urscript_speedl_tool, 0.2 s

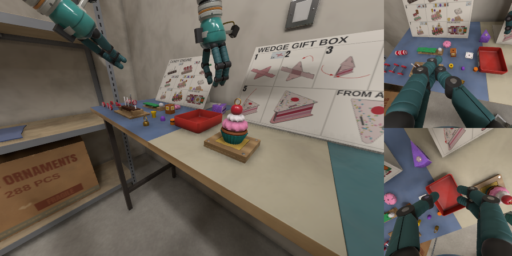R 69 10 425, 15 98 14, 38 7 -92, 34, tips 0 -26 146, 12 25 147, -12 25 146. L -208 -45 423, 39 57 72, 82 14 -55, 0, tips 0 -25 141, 12 -19 156, -12 -18 156. Base. Head -12 22. Camera 157, 0 37 93, 100 0 0

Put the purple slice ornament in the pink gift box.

speedl(in_tool([0.092, -0.127, 0.074, -0.02, 0.00, 1.45]), a=5) # right
rq_move(186) # right
set_thumb([0.000, 0.000, 0.000]) # right
set_index([0.000, 0.000, 0.000]) # right
set_middle([0.000, 0.000, 0.000]) # right
speedl(in_tool([0.000, 0.000, 0.000, 0.00, 0.00, 0.00]), a=5) # left
rq_move(255) # left
set_thumb([0.000, 0.000, 0.000]) # left
set_index([0.000, 0.000, 0.000]) # left
set_middle([0.000, 0.000, 0.000]) # left
set_base([0.000, 0.000, 0.00])
set_head([0.00, 0.00])
